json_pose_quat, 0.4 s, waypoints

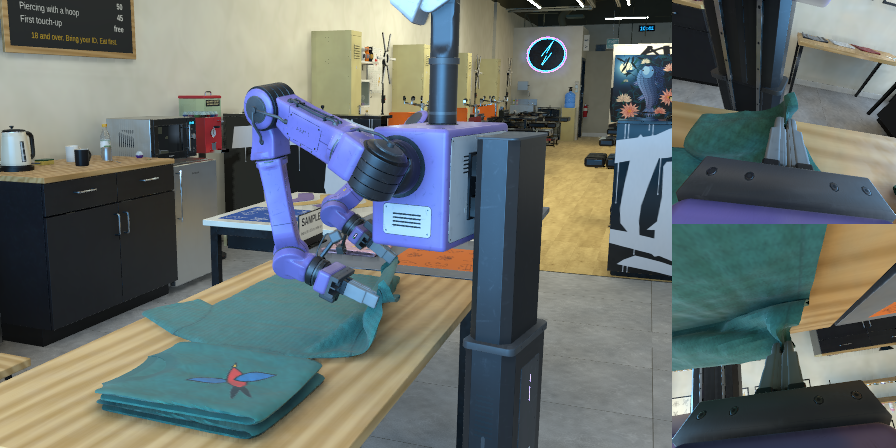R 331 -291 882, -81 -14 -57, 18 -98 0, 4. L 126 158 903, -92 -17 -34, -18 98 0, 4. Base. Camera -634 1476 1346, 54 -82 -18, -84 -54 0
{"right": {"position": [0.331, -0.291, 0.882], "rotation": [0.040, 0.884, 0.078, -0.459], "gripper": 0.004}, "left": {"position": [0.126, 0.158, 0.903], "rotation": [0.570, 0.073, -0.817, 0.050], "gripper": 0.004}, "base": [0.000, 0.000, 0.000]}

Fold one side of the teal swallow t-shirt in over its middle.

{"right": {"rotation": [0.041, 0.884, 0.079, -0.459]}, "left": {"position": [0.155, 0.164, 0.928], "rotation": [0.572, 0.073, -0.816, 0.050]}, "base": [0.000, 0.000, 0.001]}
